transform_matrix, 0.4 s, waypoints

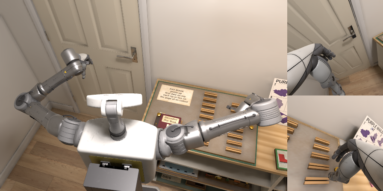R 517 -622 127, -2 0 -100, 85 -53 -2, 42, tips 14 22 134, 26 80 136, 7 80 135, -11 43 71. L 584 335 398, 0 0 -100, -100 0 0, 104, tips 9 10 133, 25 -112 135, 7 -113 135, -11 -113 131. Base. Camera -467 -243 1523, 61 14 -78, 15 -99 -6
right matrix: 0.535 0.845 -0.016 0.517 0.845 -0.535 0.004 -0.622 -0.005 -0.015 -1.000 0.127; gripper: 0.042; thumb: 0.014 0.022 0.134; index: 0.026 0.080 0.136; middle: 0.007 0.080 0.135; ring: -0.011 0.043 0.071
left matrix: 0.001 -1.000 -0.002 0.584 -1.000 -0.001 -0.001 0.335 0.001 0.002 -1.000 0.398; gripper: 0.104; thumb: 0.009 0.010 0.133; index: 0.025 -0.112 0.135; middle: 0.007 -0.113 0.135; ring: -0.011 -0.113 0.131
base: 0.000 0.000 0.000

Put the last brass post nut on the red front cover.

right matrix: 0.321 0.947 0.003 0.520 0.947 -0.321 0.000 -0.701 0.001 0.003 -1.000 0.076; ring: -0.011 0.043 0.072
left matrix: 0.001 -1.000 -0.002 0.586 -1.000 -0.001 -0.001 0.335 0.000 0.002 -1.000 0.397
